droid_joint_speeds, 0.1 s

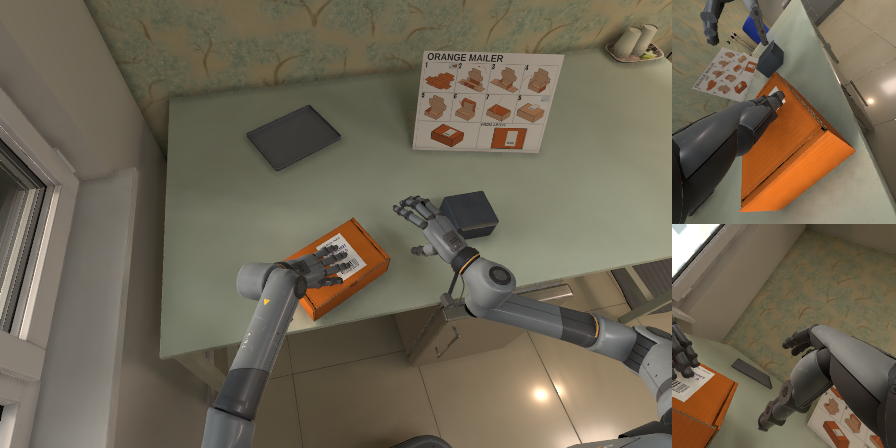R joints 22 44 -45 114 -33 -38 83, 618 -60 1181, 72 26 -64, 63 15 77, 96, tips 17 -13 122, 29 106 123, 6 107 125, -18 107 121. L joints 41 58 -42 96 92 -55 -49, 621 185 1054, 20 -4 -98, -23 97 -8, 29, tips 58 -103 74, 33 -143 96, 6 -154 101, -22 -144 97. Torso joints 811. Base. Camera 224 277 1938, 51 -20 -84, -34 -94 2

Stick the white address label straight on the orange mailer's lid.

[0.01, -0.01, -0.01, -0.02, 0.01, 0.01, 0.00, 0.00, 0.000, 0.000, 0.000, 0.000, 0.000, 0.000, 0.000, 0.000, 0.000, 0.000, 0.000, 0.000, -0.01, -0.05, -0.02, -0.08, 0.00, 0.02, -0.06, 0.71, 0.000, 0.000, 0.000, 0.000, 0.000, 0.000, 0.000, 0.000, 0.000, 0.000, 0.000, 0.000, 0.000, 0.000, 0.000, 0.00]
